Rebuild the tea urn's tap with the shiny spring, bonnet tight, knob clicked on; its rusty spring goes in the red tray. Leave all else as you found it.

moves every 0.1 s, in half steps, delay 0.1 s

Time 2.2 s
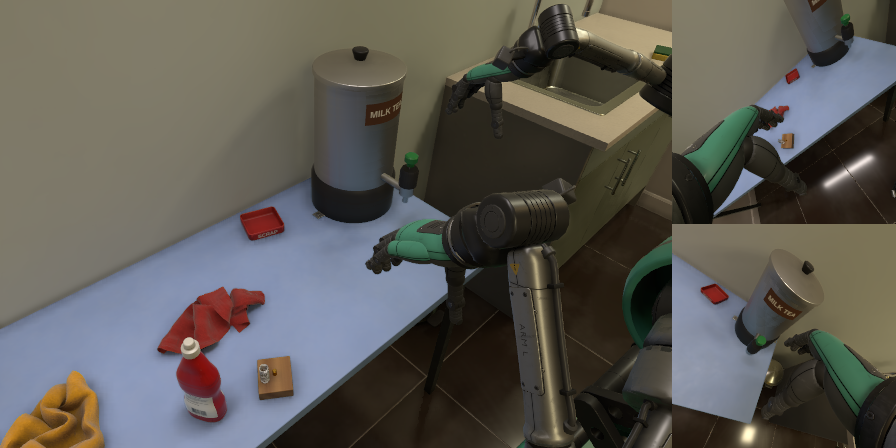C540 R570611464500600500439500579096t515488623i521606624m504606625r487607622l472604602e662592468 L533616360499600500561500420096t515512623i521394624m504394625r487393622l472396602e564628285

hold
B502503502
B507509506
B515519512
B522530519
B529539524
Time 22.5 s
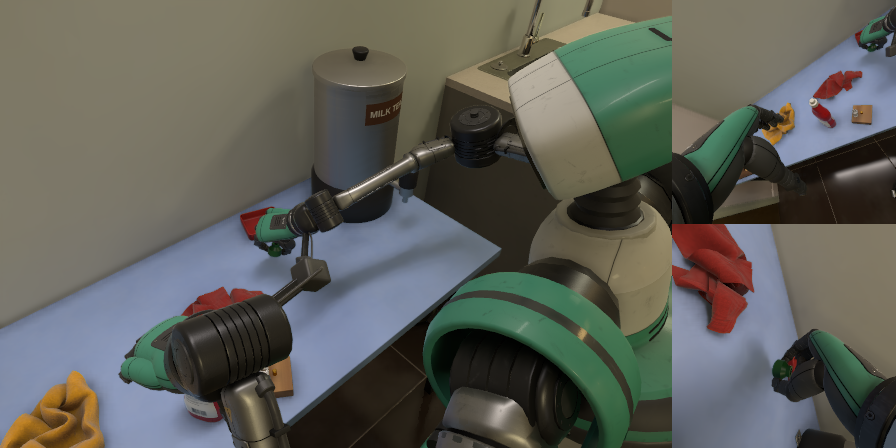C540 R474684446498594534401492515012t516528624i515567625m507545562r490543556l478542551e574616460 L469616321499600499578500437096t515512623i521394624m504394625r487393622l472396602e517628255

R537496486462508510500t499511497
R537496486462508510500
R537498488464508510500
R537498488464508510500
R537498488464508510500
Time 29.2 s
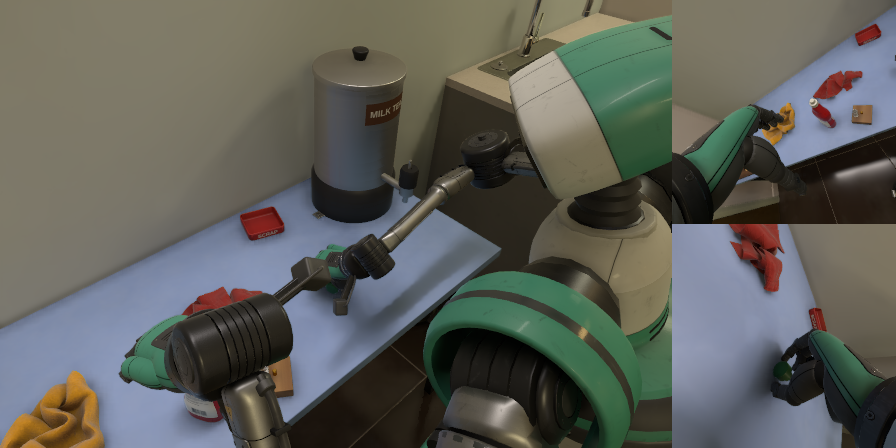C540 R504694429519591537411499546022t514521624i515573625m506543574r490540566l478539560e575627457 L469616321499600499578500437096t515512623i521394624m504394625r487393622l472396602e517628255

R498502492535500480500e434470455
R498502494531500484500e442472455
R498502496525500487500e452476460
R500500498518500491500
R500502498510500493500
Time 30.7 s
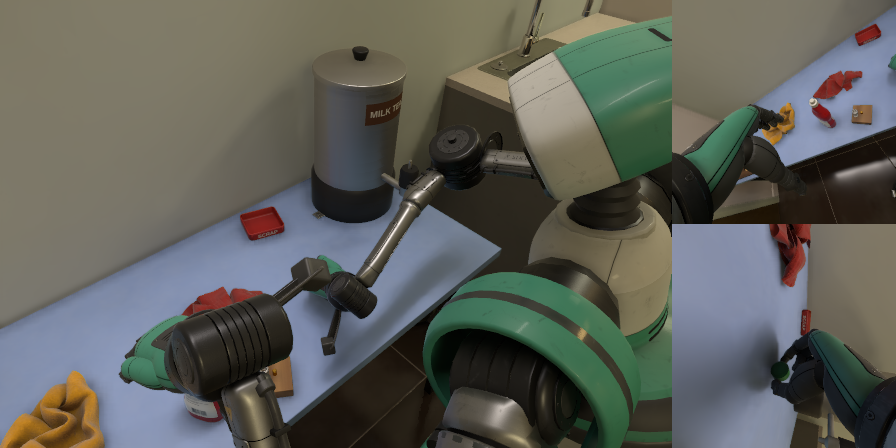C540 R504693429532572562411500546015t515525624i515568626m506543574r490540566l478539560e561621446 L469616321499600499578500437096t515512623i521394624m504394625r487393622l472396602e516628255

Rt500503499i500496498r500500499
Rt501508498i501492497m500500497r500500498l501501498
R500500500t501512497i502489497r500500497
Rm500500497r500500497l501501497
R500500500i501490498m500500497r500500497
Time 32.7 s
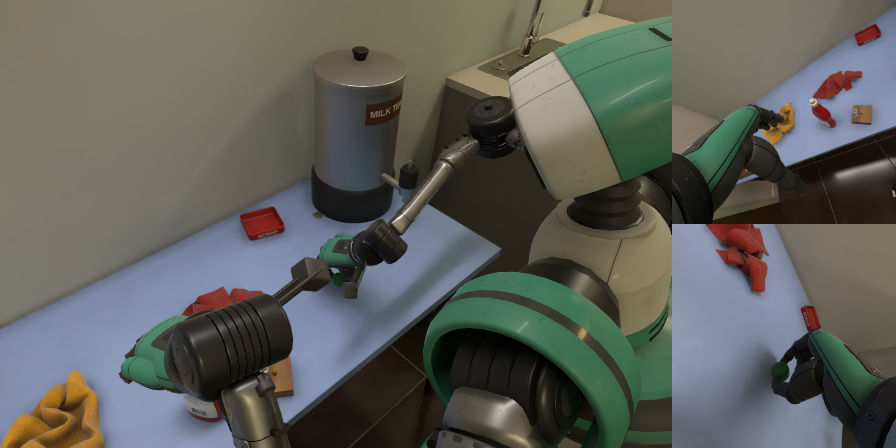C540 R508688430510597520412499548014t515526624i515566625m506545563r490543556l478542551e585615467 L469616321499600499578500437096t515512623i521394624m504394625r487393622l472396602e517628255

R512498507467500520500
R512498509467502520500
R512498509467502520500
R512500507467502520500
R512500507469500518500
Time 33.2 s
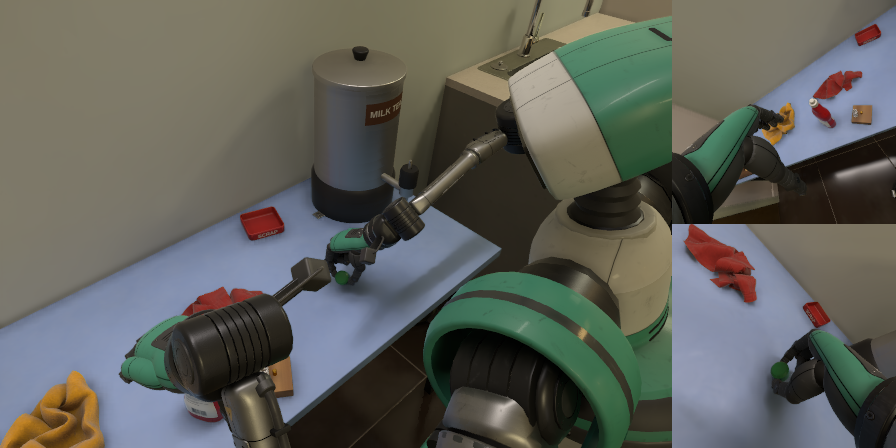C540 R510688431493599492413498550014t515526624i515566625m506545563r490543556l478542551e603616473 L469616321499600499578500437096t515512623i521394624m504394625r487393622l472396602e517628255

R512500509469500518500
R510500509467502520500
R510502507467502520500
R508502508467502520500
R508502508467500520500
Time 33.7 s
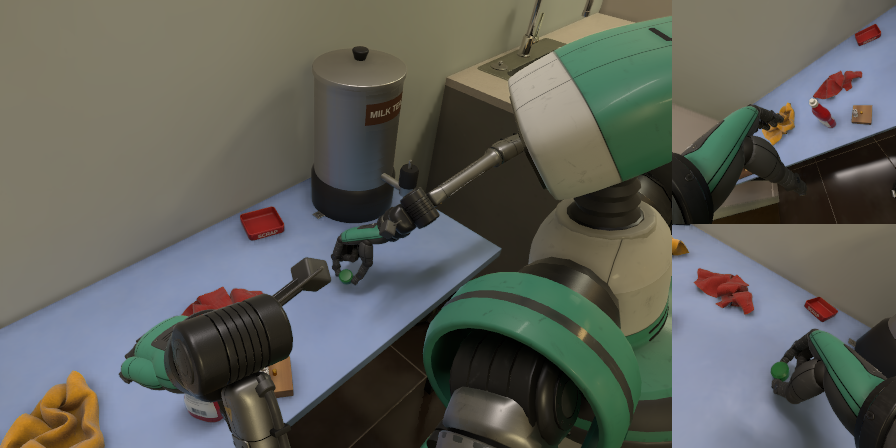C540 R512688432478591465414499551014t515526624i515566625m506545563r490543556l478542551e617619474 L469616321499600499578500437096t515512623i521394624m504394625r487393622l472396602e517628255

R508504508467500520500
R508504506469502518500
R506502506469502518500e534522490
R506504506475502515500
R510508505483500511500
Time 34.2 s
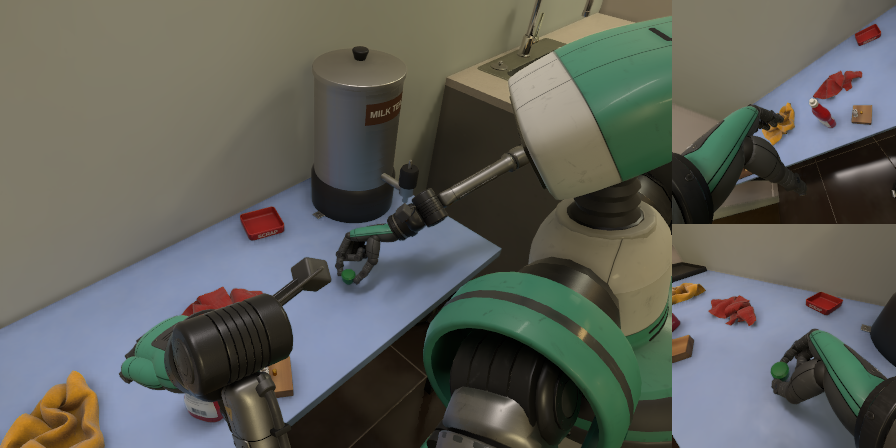C540 R513688433465574442415500552014t515526624i515566625m506545563r490543556l478542551e627623472 L469616321499600499578500437096t515512623i521394624m504394625r487393622l472396602e516628255

R510512503490500507500
R508518502e512518491
R504516502e508518492
R502508500
R500502500
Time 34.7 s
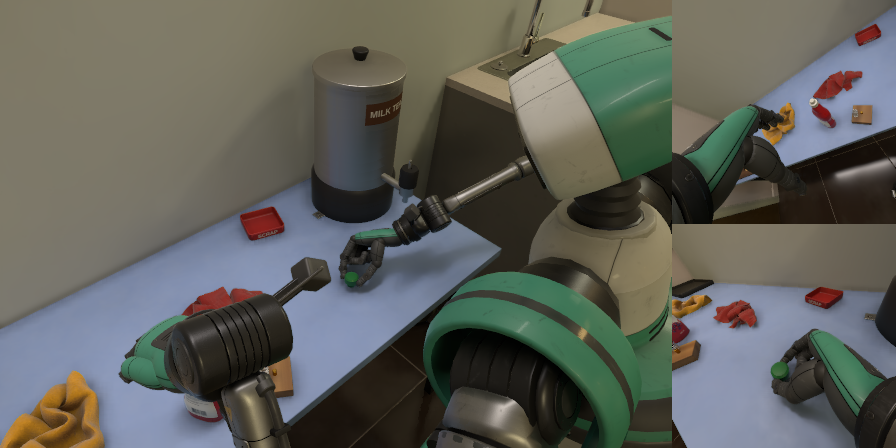C540 R515691433462569438415500552014t515526624i515566625m506545563r490543556l478542551e629626471 L469616321499600499578500437096t515512623i521394624m504394625r487393622l472396602e517628255

hold
hold
R500502500
R500504500
R500508500
R500508500e502512496
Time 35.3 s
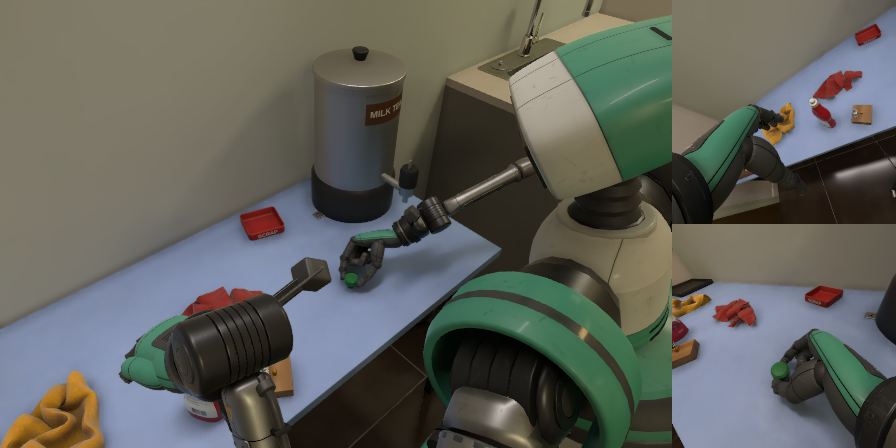C540 R515692433462569438415500552014t515526624i515566625m506545563r490543556l478542551e629626470 L469616321499600499578500437096t515512623i521394624m504394625r487393622l472396602e517628255

R500510500e504514494
R500510500e504514494
R500498500t499510498e500498500
hold
hold
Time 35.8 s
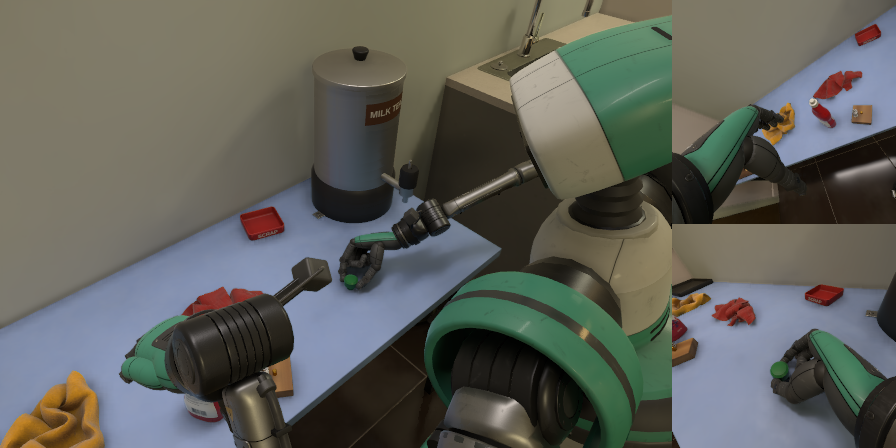C540 R515693433462569438415500552014t515526624i515566625m506545563r490543556l478542551e629628470 L469616321499600499578500437096t515512623i521394624m504394625r487393622l472396602e517628255

L500500500
hold
hold
Rt500508498i501492498
R502500500500502500500t500503499i500497499
Rt500499500i500501500
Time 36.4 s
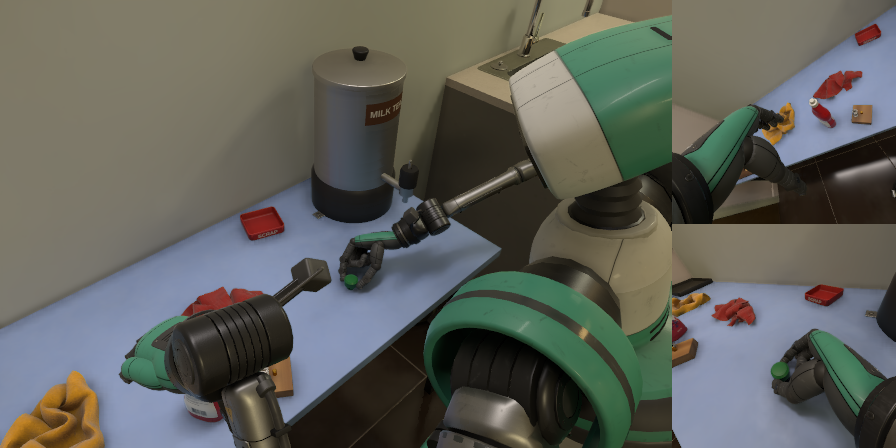C540 R515693433462569438415500552015t514526624i515566625m506545563r490543556l478542551e630628470 L469616321499600499578500437096t515512623i521394624m504394625r487393622l472396602e517628255

Rt500499500i500501500
Rt500498500i500502500
R500498500t500498500i500502500
R502488504t500495500i500506500m500500501r500500501l500500501e506496502
R507476510500498500500t500490500i500510500m500499505r500498504l501498503e508484506
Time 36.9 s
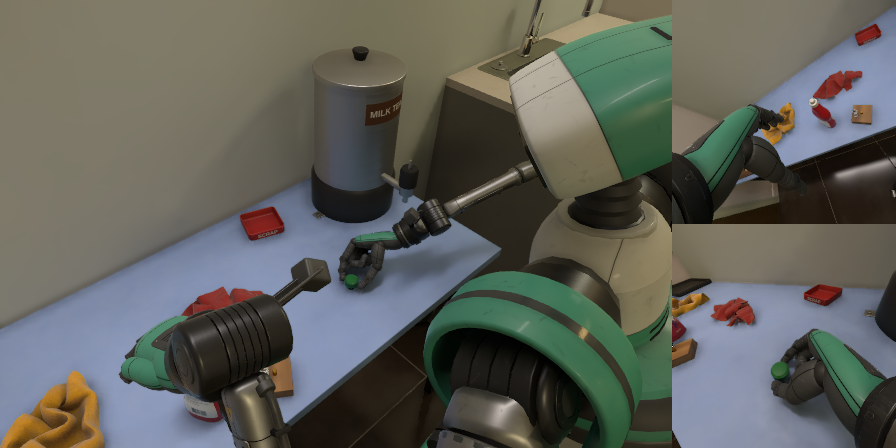C540 R515693434461569438415500553020t514523624i515570625m506545563r490543556l478542551e630628470 L469616321499600499578500437096t515512623i521394624m504394625r487393622l472396602e517628255

R509468512502498498500t500492500m500498507r500499504l500499503
R507466512506500496500m500498508r500498506l501498505
R506472508512504491500m500500506r500499505
R504474506519508487500t501499500m500500504r500500504l500500503
R506470504525510483500r500500502l500500502
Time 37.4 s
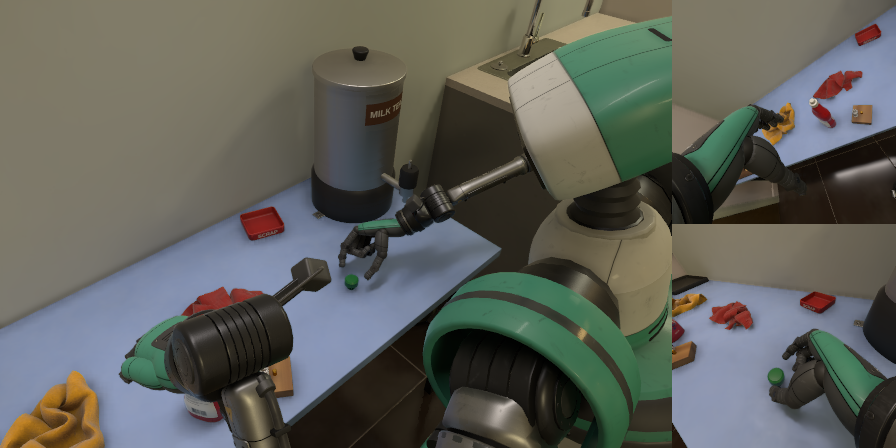C540 R517686436464575445416501555031t514515624i515579625m506544573r490541563l479539557e633623471 L469616321499600499578500437096t515512623i521394624m504394625r487393622l472396602e516629255

R506464504529510478500r500500502l500500502
R508460508531510478500
R510460507529512478500r500500502
R512462509525518477500
R515464511523522477500
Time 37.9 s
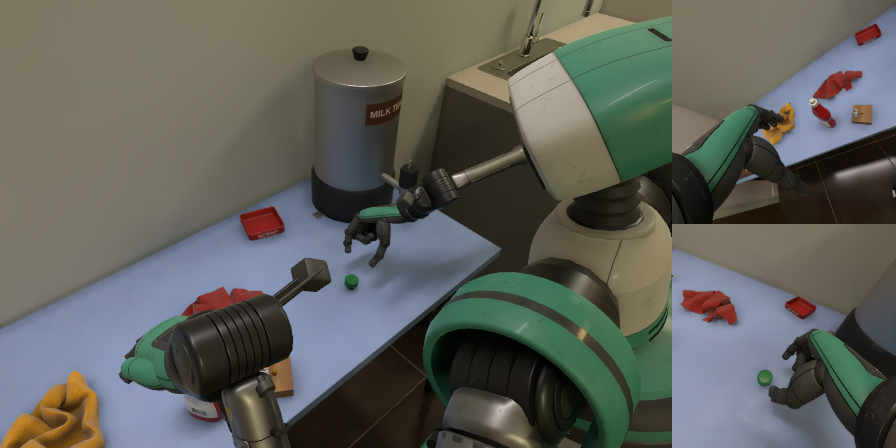C540 R519677439475591468423501564031t515515624i515579625m506543574r490541566l478539559e629621472 L469616321499600499578500437096t515512623i521394624m504394625r487393622l472396602e517629255

R515466513521524477500e460482510
R517466513519526477500
R519464513519526475500
R521466513519526475500
R519468515519526477500
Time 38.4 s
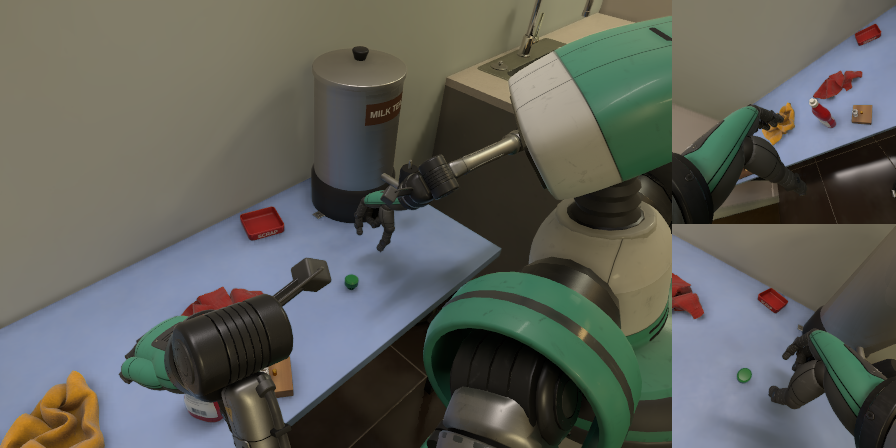C540 R524668444489599489439502579031t515515624i515579625m506543574r490541566l478539559e619617474 L469616321499600499578500437096t515512623i521394624m504394625r487393622l472396602e517628255

R517470513517524479500
R513476511511518483500
R508484508507512488500
hold
R502498500502502498500
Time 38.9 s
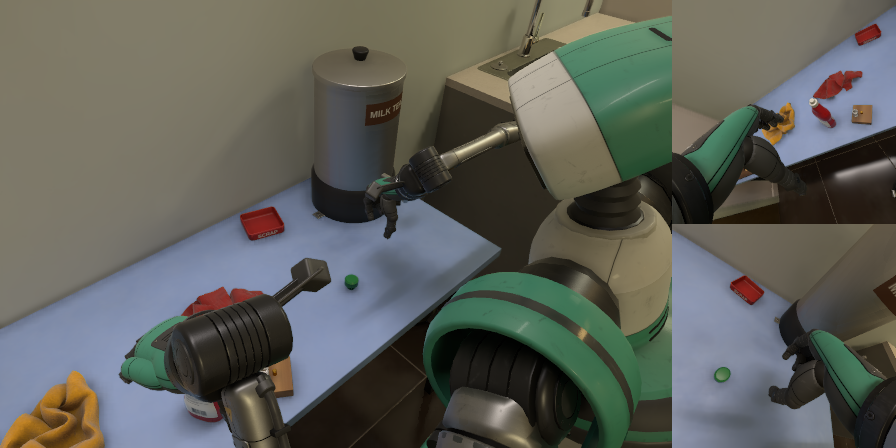C540 R528663447500600500451500587031t515515624i515579625m506543574r490541566l478539559e611616474 L469616321499600499578500437096t515512623i521394624m504394625r487393622l472396602e517628255

hold
hold
Rt500499500i501502500m500500501
Rt500493501i502508501m499501512
Rt500484501i505518501m498514535
Rt500478500i506520500m499537547
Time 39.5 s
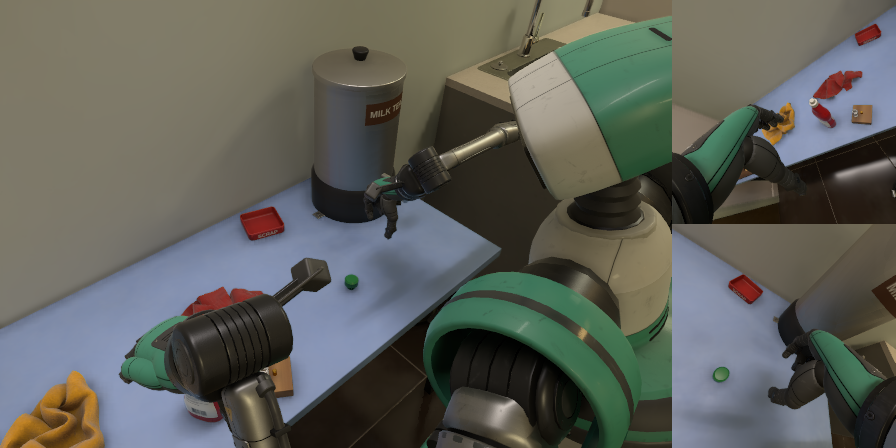C540 R528663446500600500451500587043t515508625i517588626m506544588r490541566l478539559e610616474 L469616321499600499578500437096t515512623i521394624m504394625r487393622l472396602e517628255

Rt500480498i506518498m501558538
Ri505510498m502545518
Rm501528502
Rm500512499
hold
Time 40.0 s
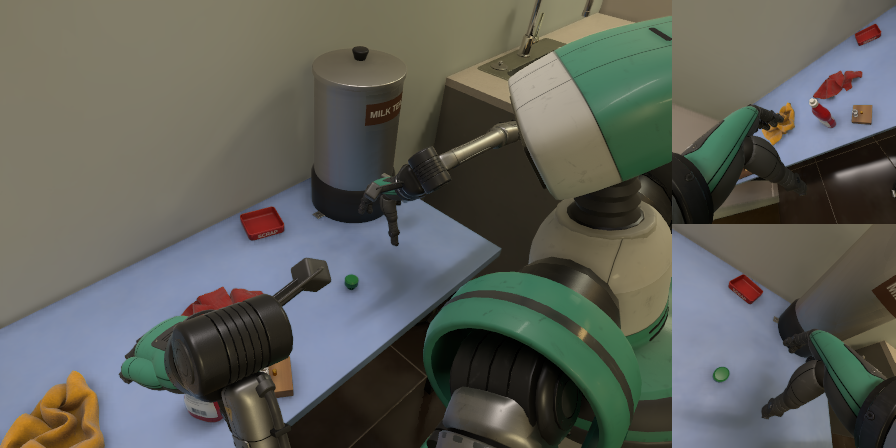C540 R528663446500600500451500587096t515488623i524605625m506603625r490541566l478539559e610616474 L469616321499600499578500437096t515512623i521394624m504394625r487393622l472396602e517628255

hold
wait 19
R500498500t500502501i500499500m500499500
R500488500500504500500t500511501i500494501m500494500
R500472502500510500500t500516501i500489501m500488500
R502446504500518500500i500492500m500488500
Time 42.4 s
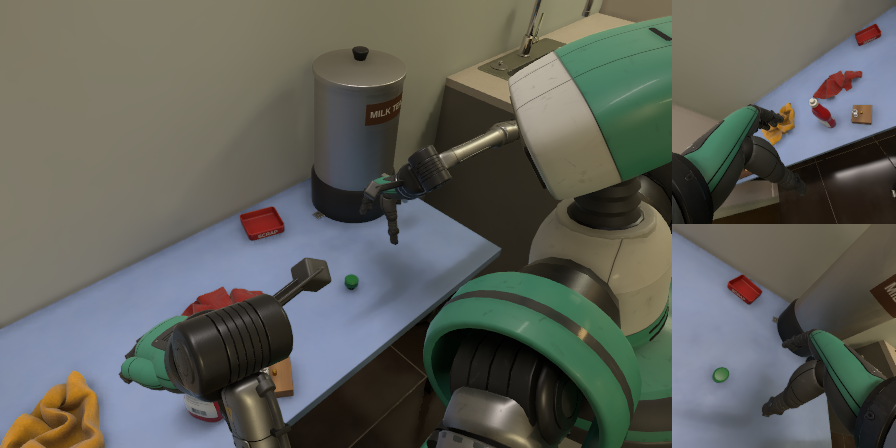C540 R528661447500600500453500588086t515498624i524597627m506600625r490541566l478539559e610615474 L469616321499600499578500437096t515512623i521394624m504394625r487393622l472396602e517628255

R507424510500524500500t500511500m500488500e478462503
R513418521500528500500i500494499m500488500e488440505
R518424533500530498500t500507500i500491499m500489500e502430506
R520444537500528498500t500505500i500491499m500495500e510440503
R520466533500524500500t500502500i500502500e514454501
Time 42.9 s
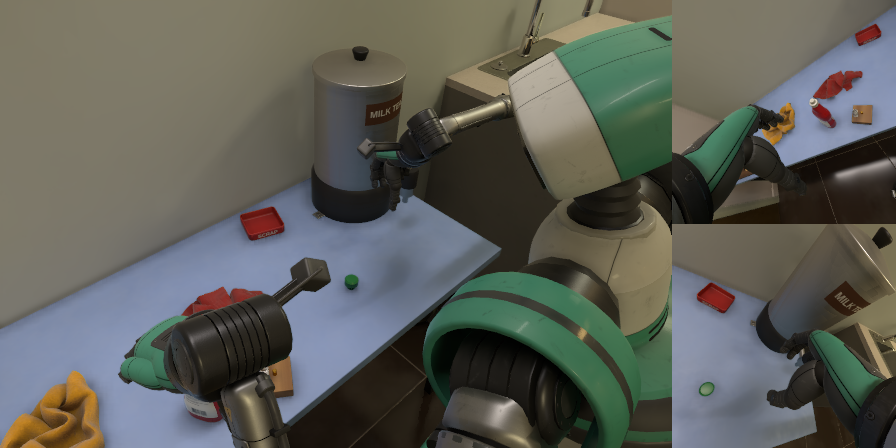C540 R531643452500600500475500597058t515510624i524584625m506583625r490541566l478539559e608602475 L469616321499600499578500437096t515512623i521394624m504394625r487393622l472396602e517628255

R520480535500526500500t500507500i500501501m500497500r500500499l501500499e516466501
R520480541500530500500t500499500i500498500m500499500r500499500l501500500e514470499
R522482545500534498500t500504500i500493500m500497500r500500499e514470499
R525486549500534500500t500498500i500501500m501500500r500500501e520470499
R529490553500532500500i500499500e524468497
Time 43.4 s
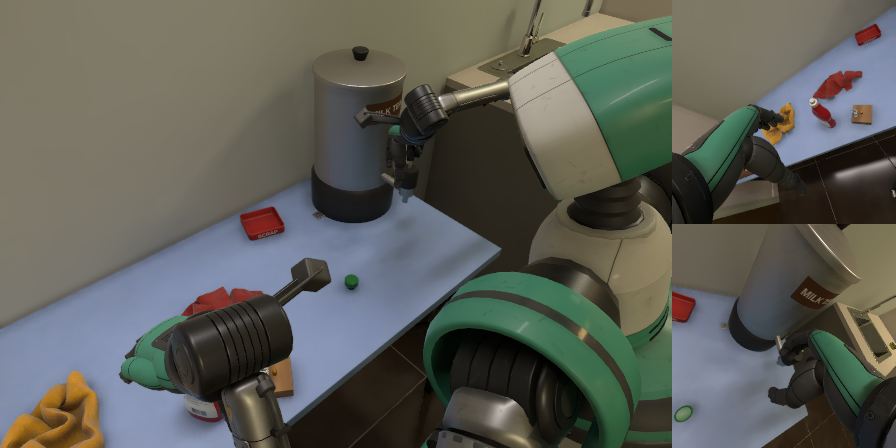C540 R536639463500600500501500600053t515514624i524582626m506581625r490540566l479539559e612594475 L469616321499600499578500437096t515512623i521394624m504394625r487393622l472396602e517628255

R531492558500530500500e530470496
R531492557500528500500e526470495
R527494549500524500500e522474495
R522498539502524498500i500499500e514480497
R516498531502524498500e504482498
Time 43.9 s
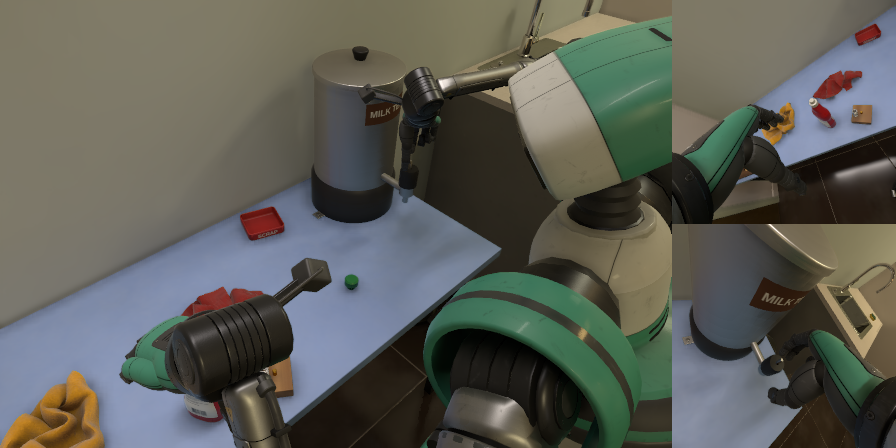C540 R543638476500600500524500597054t515512624i524582626m507582625r490540567l479539559e619587474 L469615321499600499578500437096t515512623i521394624m504394625r487393622l472396602e517628255

R515506527500520500500e504486498
R513514527500514500500e510494499
R513534525500508500500e510504501
R511554519500506500500
R507560512500506500500
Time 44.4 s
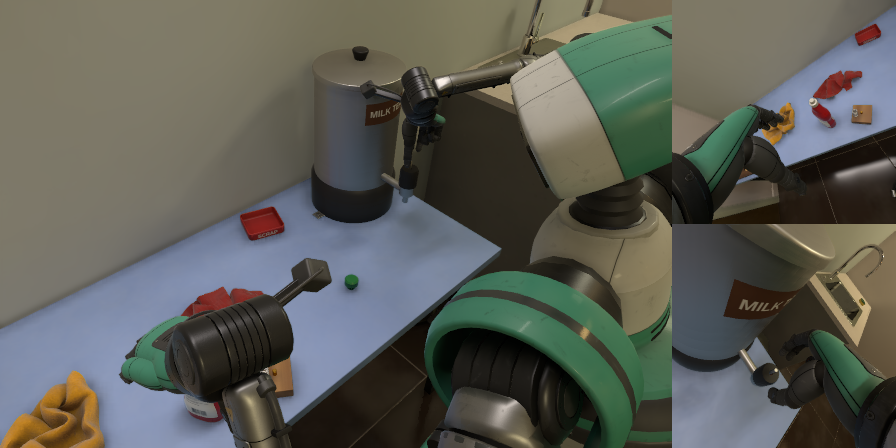C540 R546644482500600500535500594054t515512624i524582626m507582625r490540567l479539559e620587474 L469616321499600499578500437096t515512623i521394624m504394625r487393622l472396602e517629255

R502554504
R500540500500504500500
R500526498
hold
hold
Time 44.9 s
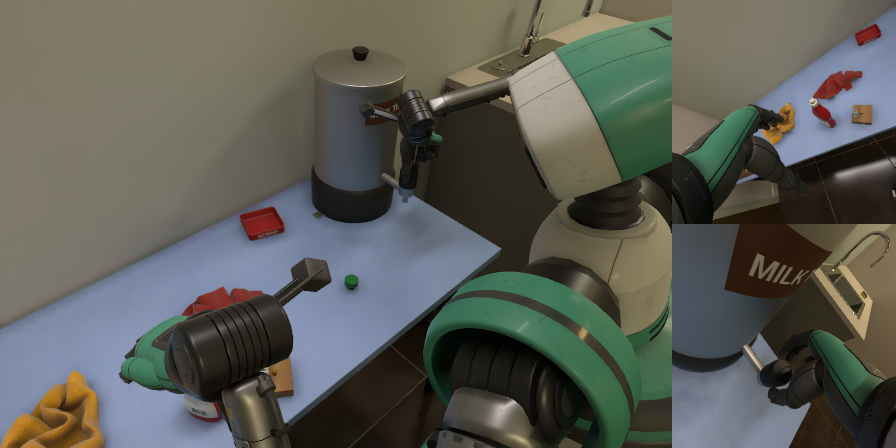C540 R546653482500600500538500592054t515512624i524582626m507582625r490540567l479539559e619590475 L469616321499600499578500437096t515512623i521394624m504394625r487393622l472396602e517628255

R500500500
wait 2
Rt500505500i500494500m499494500
Rt500511500i500489500m499489500
Rt500512500i500488500m500488500
R502500500t500511500i500494500m500493500
Rt500497500i500499500m500498500
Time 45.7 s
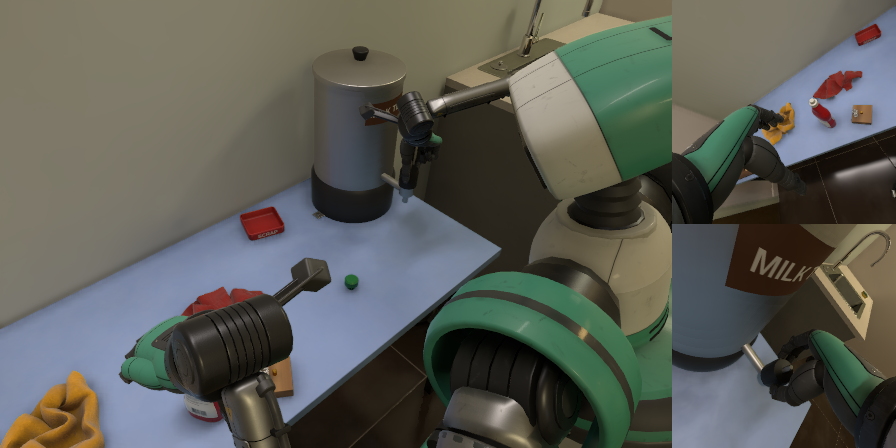C540 R546653482500600500538500592038t515519625i524572626m506572626r490540567l479539559e619590475 L469616321499600499578500437096t515512623i521394624m504394625r487393622l472396602e517628255

R502500500t501515497i499491498m500493497r500500498l500500499
Rt503531490i498483495m499485494r500500497l500500497
Rt505544482i497478492m499480491
Ri497479493m499481492r500500497
Rt505543482i497477493m500479492r500500497l501500498
Rl501501498
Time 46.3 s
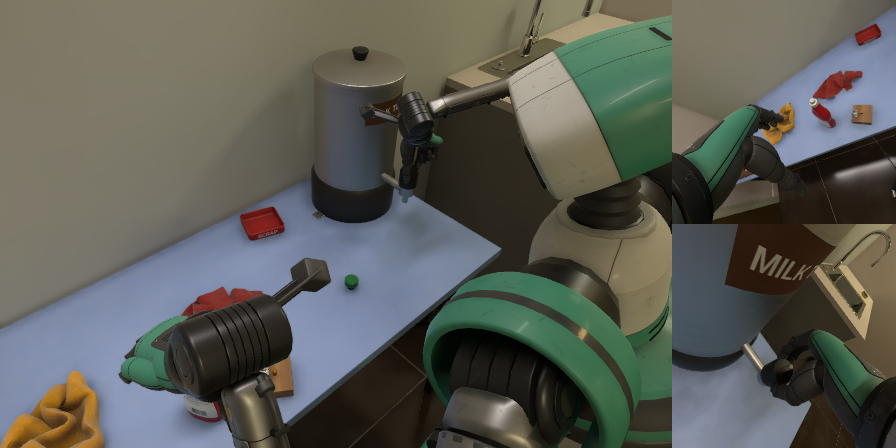C540 R546654482500600500538500593034t515521624i523571625m506570625r490540563l479539556e619591475 L469616321499600499578500437096t515512623i521394624m504394625r487393622l472396602e517628255

Rt505541483i498477493m500480492r500500497l500501498
Rt504538486i498479494m499481493r500500497l500500498
Rt503533489i498482495m499484494l500500498
R500498500502492500500t503530491i498483496m499485495r500501497l500501498
R500498500502484500500t503528491i498484496m499486495l500501498
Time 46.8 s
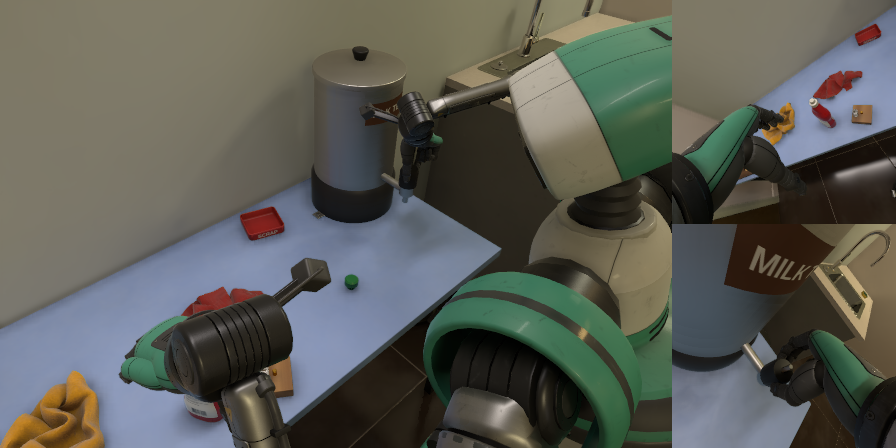C540 R546653482500600500537500593034t515521624i524571626m507570625r491540558l479540553e619591475 L469616321499600499578500437096t515512623i521394624m504394625r487393622l472396602e517628255

R500498500500472500500t502527492i498485496m499487496
R500498502500464500500t501526493m499488496r499501499l500501499
R498498502500452500500t500527492
R498498500500444502500t498530491i499483496m500488496r499501499
R498498500500436502500t497531490i499483495r500501499
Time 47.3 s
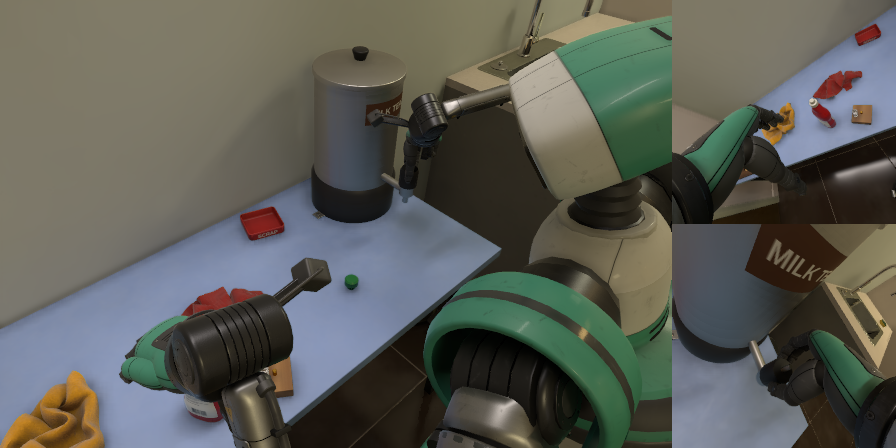C540 R546653483500600500504500600034t519520624i524571626m505569625r490542557l478542551e628592474 L469616321499600499578500437096t515512623i521394624m504394625r487393622l472396602e517628255

R498498500502436500500t498533489i498482495m500486495
R498498500502456500500r500501499
Rt500529491i498484496m500487495
Rt501530491
R500498500500500500500
